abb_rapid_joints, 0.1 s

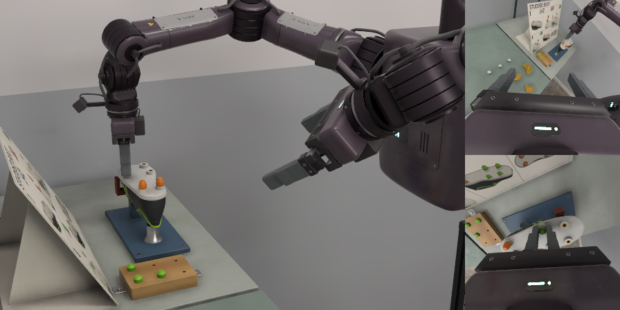R joints 116 47 -127 67 -82 23 118, 562 -416 150, 0 0 -100, -20 -98 0, 16. L joints 66 82 -29 119 -65 36 -72, 457 205 377, 36 -76 -55, -72 -60 36, 110. Torso joints 725. Base. Camera 808 945 656, -32 -89 -33, -94 34 -1
T_ROB_R: MoveAbsJ [116.5,46.8,-126.8,67.0,-81.5,22.8,117.8], vmax, fine, tool0;
T_ROB_R: g_MoveTo 15.7;
T_ROB_L: MoveAbsJ [65.6,82.3,-29.4,118.6,-65.4,35.7,-72.1], vmax, fine, tool0;
T_ROB_L: g_MoveTo 110.0;
Set_torso [724.6];
Set_base [0.0,0.0,0.0];

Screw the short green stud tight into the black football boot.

T_ROB_R: MoveAbsJ [115.8,47.7,-124.8,67.5,-82.4,21.1,144.7], vmax, fine, tool0;
T_ROB_R: g_MoveTo 0.4;
T_ROB_L: MoveAbsJ [65.8,82.1,-29.4,118.5,-65.7,35.7,-72.0], vmax, fine, tool0;
Set_torso [723.5];
Set_base [0.0,0.1,0.0];
